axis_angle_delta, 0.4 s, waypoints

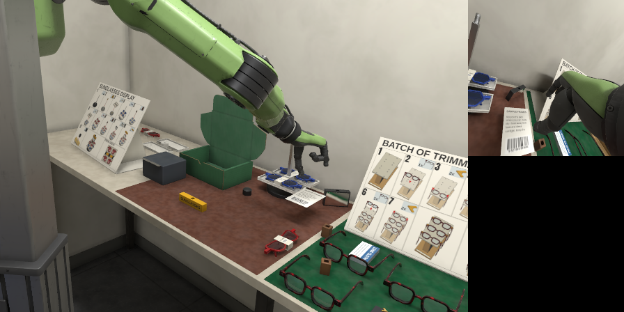R 355 -676 181, 10 -28 -95, 33 -90 30, 43, tips 15 7 124, 15 87 126, 6 44 74, -10 41 66. Base. Camera -701 -444 578, 94 0 -34, 3 -100 7

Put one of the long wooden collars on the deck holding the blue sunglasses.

position: -0.1 0.0 0.1; rotation: 0.82 -0.21 0.52 0.1; gripper: 4.3; thumb: 0.0 0.0 0.0; index: 0.0 0.0 0.0; middle: 0.0 0.0 0.0; ring: 0.0 0.0 0.0
base: 0.0 0.0 -10.8
